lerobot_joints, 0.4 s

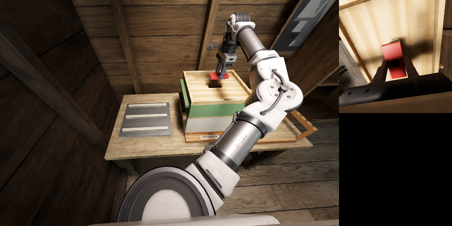R joints 59 107 -84 57 -79 104 -90, 796 -305 402, 0 0 -100, 100 0 0, 43. Torso joints 683. Base. Camera 248 -4 731, 65 -4 -76, -5 -100 0
{"j1.pos": 58.6, "j2.pos": 106.8, "j3.pos": -83.9, "j4.pos": 57.0, "j5.pos": -78.7, "j6.pos": 104.1, "j7.pos": -89.6, "grip.pos": 39, "t1.pos": 682.9, "forward.pos": 0.0, "left.pos": 0.0, "turn_left.pos": 0.0}

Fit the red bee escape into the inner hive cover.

{"j1.pos": 60.6, "j2.pos": 103.3, "j3.pos": -85.3, "j4.pos": 61.9, "j5.pos": -80.1, "j6.pos": 100.3, "j7.pos": -87.5, "grip.pos": 30, "t1.pos": 682.9, "forward.pos": 0.0, "left.pos": -0.2, "turn_left.pos": 0.0}
